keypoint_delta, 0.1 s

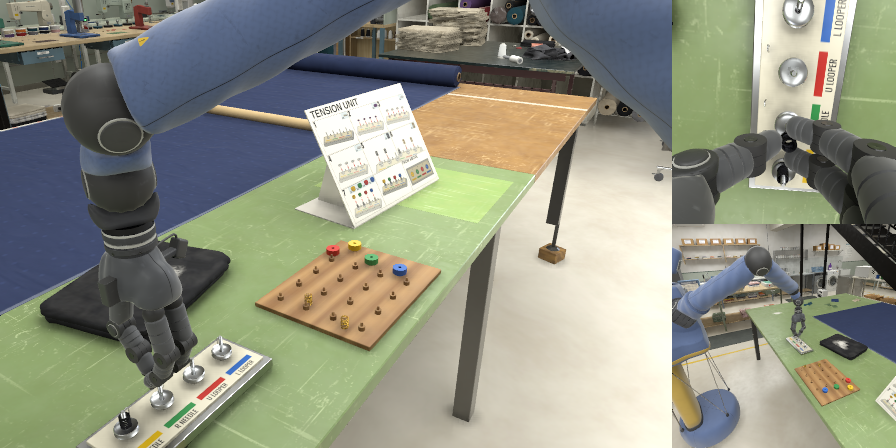R -241 479 573, 0 100 0, 87 0 -50, 1, tips 0 -13 177, 15 11 178, -15 11 178. Base. Camera 1422, 0 43 90, 100 0 0

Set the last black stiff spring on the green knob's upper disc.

R500504501504500497497500501t500502499i500500499m500498499 B500500500
